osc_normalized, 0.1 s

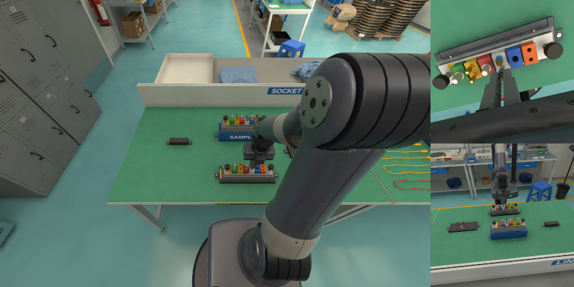R 374 -9 115, 0 0 -100, 0 -100 0, 7. Base. Head 0 52. Camera 16 153 713, 62 0 -78, 0 -100 0

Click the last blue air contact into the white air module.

[0.000, 0.000, 0.000, 0.000, 0.000, 0.000, 0.99, 0.000, 0.000, 0.000, 0.000, 0.000]
